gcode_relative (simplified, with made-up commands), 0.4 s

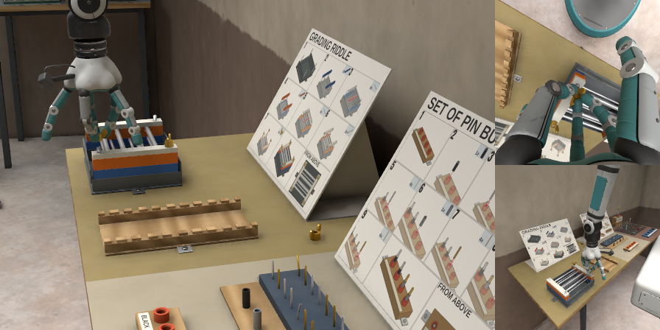R 428 -43 119, 0 -1 -100, 54 84 0, 10, tips 0 -13 146, 90 -29 145, 7 10 146, -8 11 146, -89 -29 145. Base. Camera 146 -1547 578, 34 88 -33, 93 -37 -1

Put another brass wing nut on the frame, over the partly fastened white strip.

G91 G1 X-1.1 Y0.1 Z-4.5 A0.0 B0.0 C0.0 S0.0
